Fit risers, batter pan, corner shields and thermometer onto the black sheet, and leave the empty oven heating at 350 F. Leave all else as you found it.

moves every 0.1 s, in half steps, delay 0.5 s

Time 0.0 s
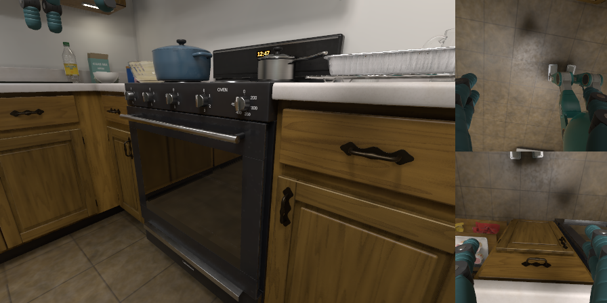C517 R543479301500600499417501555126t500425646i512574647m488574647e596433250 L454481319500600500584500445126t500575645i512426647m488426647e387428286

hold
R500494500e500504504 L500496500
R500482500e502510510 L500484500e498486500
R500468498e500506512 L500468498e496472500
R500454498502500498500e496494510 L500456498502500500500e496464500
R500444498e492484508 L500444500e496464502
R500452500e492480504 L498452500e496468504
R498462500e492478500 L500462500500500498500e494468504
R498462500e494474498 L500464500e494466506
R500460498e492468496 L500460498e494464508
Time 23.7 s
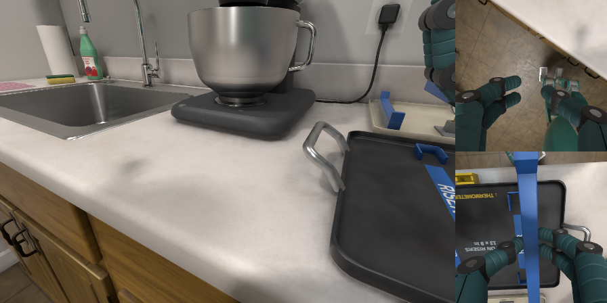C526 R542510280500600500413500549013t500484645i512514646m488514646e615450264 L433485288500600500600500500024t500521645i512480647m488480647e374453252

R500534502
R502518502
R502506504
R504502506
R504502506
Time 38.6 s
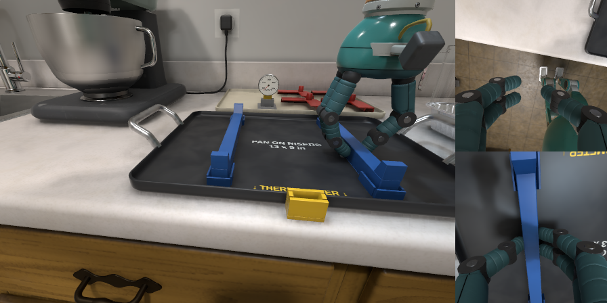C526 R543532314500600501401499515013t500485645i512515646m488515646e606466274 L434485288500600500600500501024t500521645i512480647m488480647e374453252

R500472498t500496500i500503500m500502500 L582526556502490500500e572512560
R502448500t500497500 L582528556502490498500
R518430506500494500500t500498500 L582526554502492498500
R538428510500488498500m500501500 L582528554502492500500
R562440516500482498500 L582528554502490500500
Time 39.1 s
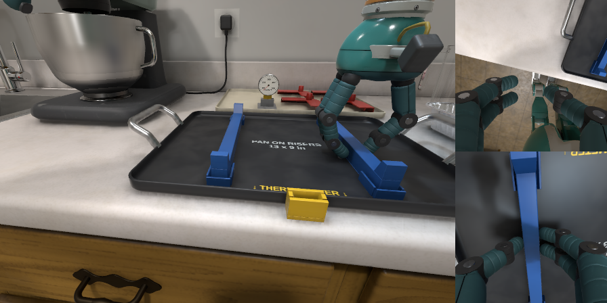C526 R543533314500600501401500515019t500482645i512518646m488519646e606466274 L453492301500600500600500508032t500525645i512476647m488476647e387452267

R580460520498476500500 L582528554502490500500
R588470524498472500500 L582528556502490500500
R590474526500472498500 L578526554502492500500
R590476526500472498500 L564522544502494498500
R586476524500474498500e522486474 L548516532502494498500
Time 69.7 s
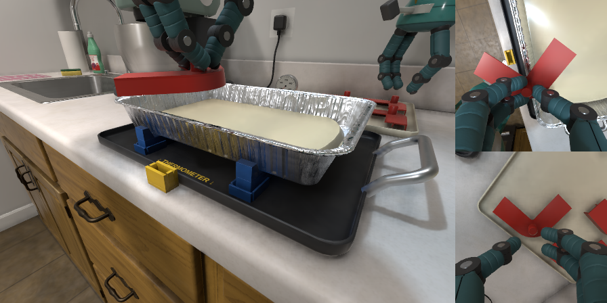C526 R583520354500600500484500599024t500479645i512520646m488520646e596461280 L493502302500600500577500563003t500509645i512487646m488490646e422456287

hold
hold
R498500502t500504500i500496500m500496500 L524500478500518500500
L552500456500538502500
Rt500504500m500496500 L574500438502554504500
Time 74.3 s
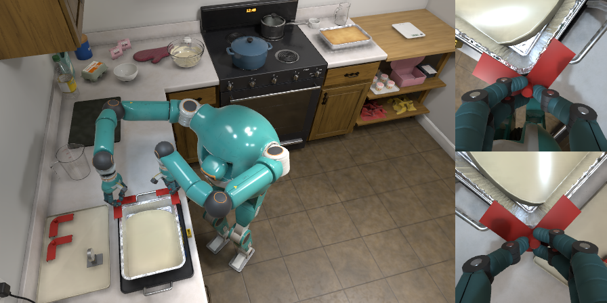C548 R389792435503600492447495415003t500490644i512510646m488509646e378736513 L439791448499600499428500569003t500509646i512488646m488491646e492741399

R502510499 L498512497
R500512500 L500514500
R501510502 L500510500
Lt500489495i500512495m500506497
hold
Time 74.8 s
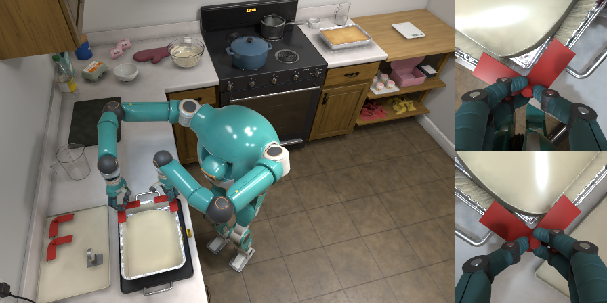C548 R392797433504599489447493416003t500490644i512510646m488509646e378739513 L438797444499600500428499569003t500509646i512488646m488491646e494746396

hold
Rt500505498i500495498m500496499 L502506499t500495498i500506498m500503499
R500498500t500499500i500499500m500499500 L502504499t500501500i500501500m500500501
Rt500498500i500501500m500501500 Lt500502500i500499500m500499500
Rt500497500i500502500m500503500 Lt500503500i500497500m500497500
Rt500497500i500504500m500504500 Lt500504500i500496500m500496500
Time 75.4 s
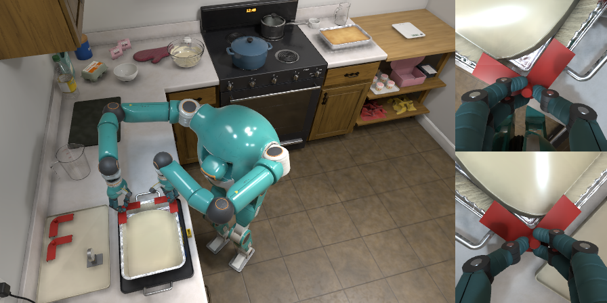C548 R392799433504599489447493416003t500490644i512510646m488509646e377741513 L438798444498600500428499569002t500509645i512488646m488491645e494747396

R502494499t500493500i500507500m500508500 L500500500t500511501i500492500m500491501
R500470500t500493501i500508500m500509500 L500472500t500513501i500490500m500489501
R498446504500498500500i500505500 L500444500t500513501i500493501m500489501
R487432523501490504500m500503500 L500432500t500504500i500499500m500496500
R475436545503482508500t500498500 L500440500t500499500i500503500m500501500
R462460568509472511500e499472554 L498462501m500502500
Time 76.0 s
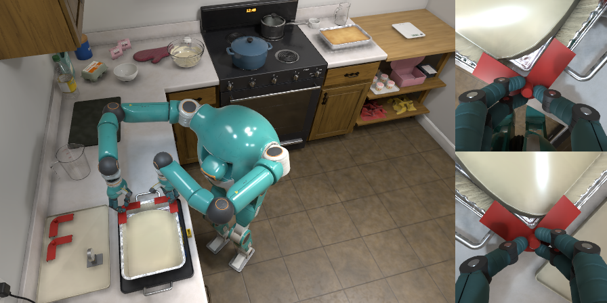C548 R392799433504599489447493416009t500487645i512513647m488513646e377740513 L438798444498600500428499569007t500511645i512485646m488489646e494747396

R454484581510466513500
R449498588511464514500
R451498584510466513500
R461500571509472511500
R471500553506478508500
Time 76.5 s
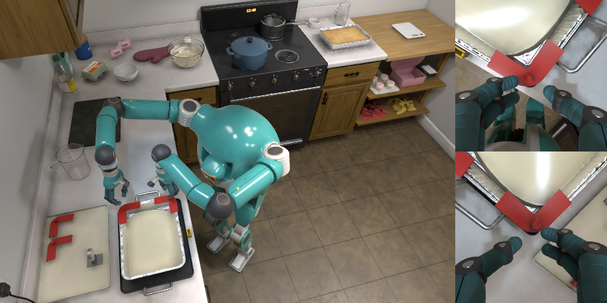C548 R389786438501600491453492412023t500480646i512520647m488521646e378735517 L438786444498600500428499569028t500523646i512478646m488479647e494740397

R484500528504488505500
hold
hold
hold
B501500500
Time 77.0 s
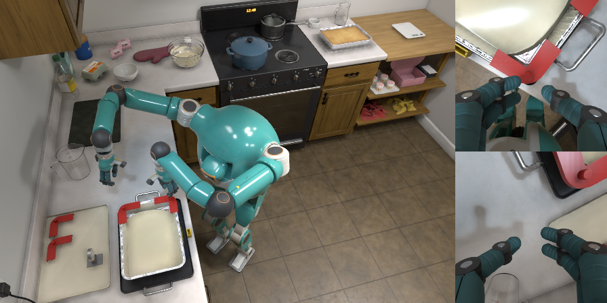C548 R377784460492600498482496402024t500479645i512520647m488521646e378732535 L438784444498600500428499569025t500521646i512480646m488480647e494739397

B507504504
B518512510
L499502493500500500500 B531521516
B541528521
B547531525
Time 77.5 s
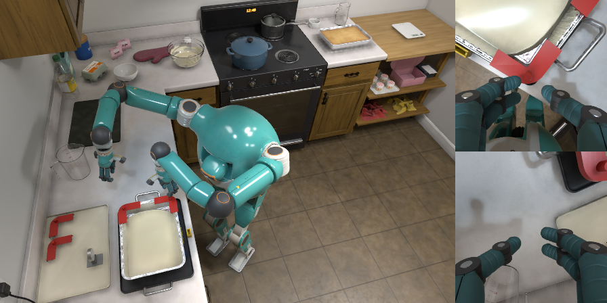C548 R375784463490599499488498401024t500479645i512520647m488521646e378732538 L438784444498600500428499569025t500521646i512480646m488480647e494739397

L500500497 B548532526
B545530524
B538525520
B527518515
B514510508
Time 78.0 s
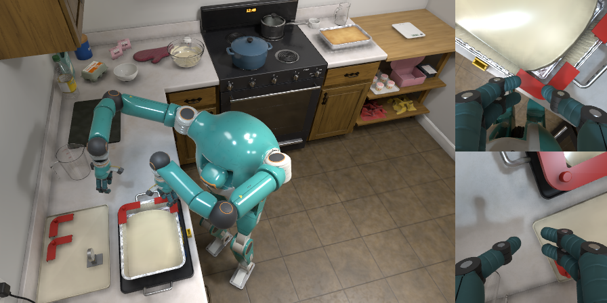C548 R375784444490599498492497400024t500479645i512520647m488521646e376732519 L439784427498600499425499566025t500521646i512480646m488480647e498739383

hold
hold
hold
R499502498
hold
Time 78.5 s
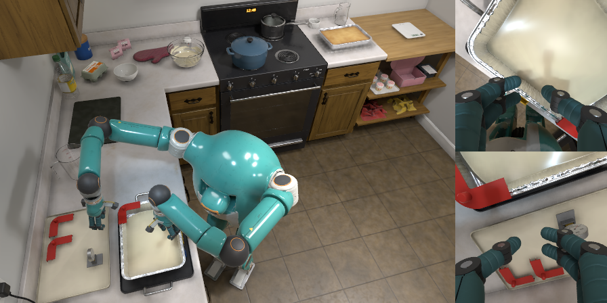C548 R379784405490600498500498400024t500479645i512520647m488521646e373732481 L444784394498600500420499560025t500521646i512480646m488480647e506739356

hold
hold
hold
hold
hold
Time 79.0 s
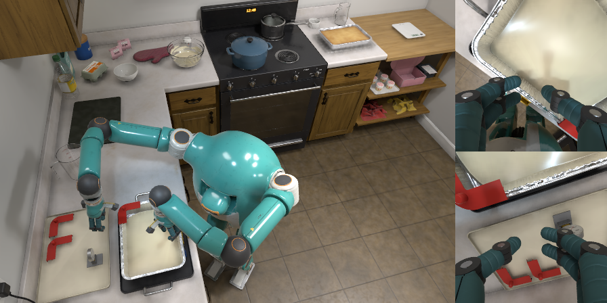C548 R379784405490599497500497400024t500479645i512520647m488521646e373732480 L444784394498600499420499560025t500521646i512480646m488480647e506739355

R467504496
R433506493
R409510491
R396512490
R389514489
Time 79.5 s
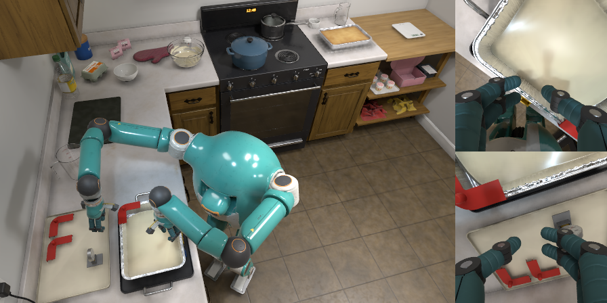C548 R379784405490599497500497400024t500479645i512520647m488521646e373732480 L444784394498600499420499559025t500521646i512480646m488480647e506739355

R388512487
R390514486
R393512489
R409510491
R432508491e507504456
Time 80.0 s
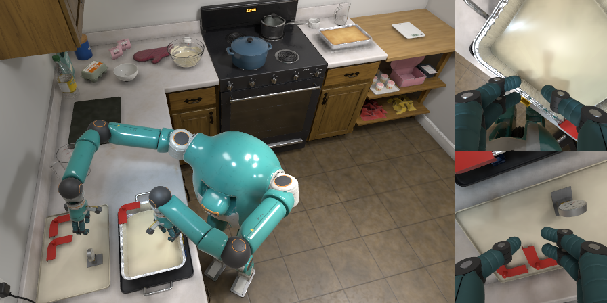C548 R362786403491600498500498400024t500479645i512520647m488521646e373735478 L444784394498600499420499559025t500521646i512480646m488480647e506739355

R464504494
R487500498
hold
hold
R491522501
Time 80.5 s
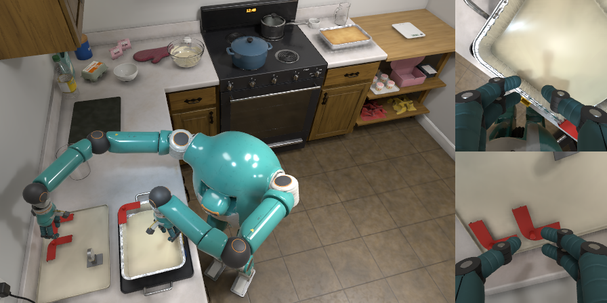C548 R333789400491600497500498400024t500479645i512520647m488521646e373739467 L444784394498600499420499559025t500521646i512480646m488480647e506739355

R480546502
R476566503
R480570502
R488566503
R496556500
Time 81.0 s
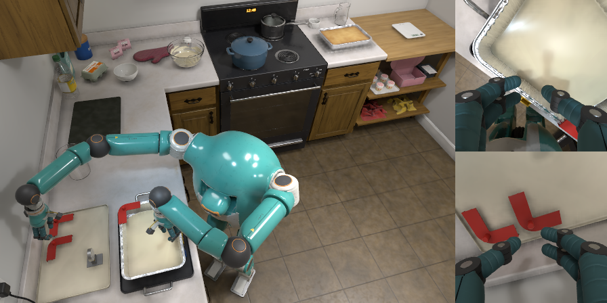C548 R328790399490599497500497400024t500479645i512520647m488521646e373739464 L444784394498600499420499559025t500521646i512480646m488480647e506739355

R499542498
R502530499
R500516500
R500506500
hold
